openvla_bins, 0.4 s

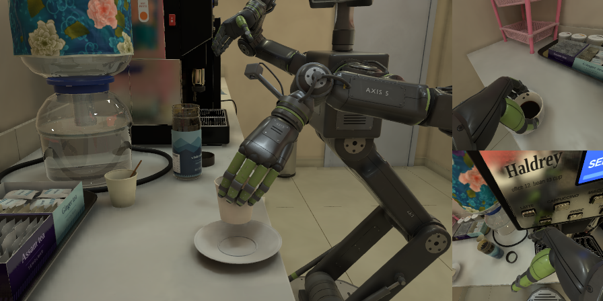R 19 -338 1192, -3 85 -53, -94 15 30, 96, tips 15 -12 123, 21 106 124, 4 106 125, -13 107 122, -28 104 102. L 14 60 664, -43 80 42, 37 -26 89, 54, tips 15 -13 124, 21 -82 125, 4 -82 125, -13 -78 122, -28 -79 109. Camera 345, 0 -96 -28

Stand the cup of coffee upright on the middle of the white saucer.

128 128 128 128 128 128 255 128 128 128 128 128 128 128 128 128 128 128 128 128 128 128 130 145 106 128 107 122 104 128 127 128 128 129 128 128 130 129 128 128 128 128 128 128
